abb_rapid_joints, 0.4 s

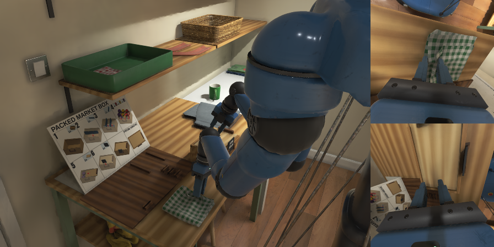R joints 27 1 122 11 -101 -113, 463 -363 171, 40 1 -91, -91 0 -40, 30. L joints -51 29 58 -12 -102 51, 406 -121 30, 0 32 -95, 0 95 32, 25. Torso joints 711. Base. Camera 3 654 815, 45 -75 -48, -86 -52 0
T_ROB_R: MoveAbsJ [26.9,0.8,122.3,11.0,-101.5,-113.0], vmax, fine, tool0;
T_ROB_R: g_MoveTo 29.8;
T_ROB_L: MoveAbsJ [-51.4,28.9,58.0,-12.0,-101.6,50.7], vmax, fine, tool0;
T_ROB_L: g_MoveTo 25.3;
Set_torso [711.1];
Set_base [0.0,0.0,0.0];

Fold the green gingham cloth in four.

T_ROB_L: MoveAbsJ [-51.6,25.9,65.6,-9.2,-102.8,50.6], vmax, fine, tool0;
T_ROB_L: g_MoveTo 32.4;
Set_base [0.0,0.1,0.0];
